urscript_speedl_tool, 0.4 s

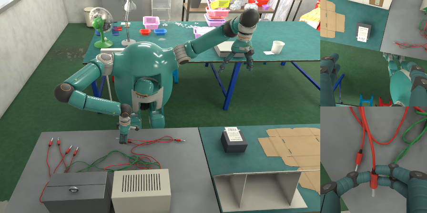R -188 990 844, -9 100 0, -7 0 -100, 6, tips 0 -12 128, 12 9 129, -12 12 130. L 367 530 901, 0 100 0, -98 0 -21, 126, tips 0 75 145, 12 -74 147, -12 -74 147. Base. Camera 1052, 1 65 76, 100 -2 0

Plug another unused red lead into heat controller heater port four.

speedl(in_tool([0.040, 0.109, -0.082, -0.10, -0.02, -1.04]), a=5) # right
rq_move(255) # right
set_thumb([0.000, 0.000, 0.000]) # right
set_index([0.000, 0.000, 0.000]) # right
set_middle([0.000, 0.000, 0.000]) # right
speedl(in_tool([0.000, 0.000, 0.000, 0.00, 0.00, 0.00]), a=5) # left
rq_move(0) # left
set_thumb([0.000, 0.000, 0.000]) # left
set_index([0.000, 0.000, 0.000]) # left
set_middle([0.000, 0.000, 0.000]) # left
set_base([0.000, 0.000, 0.000])
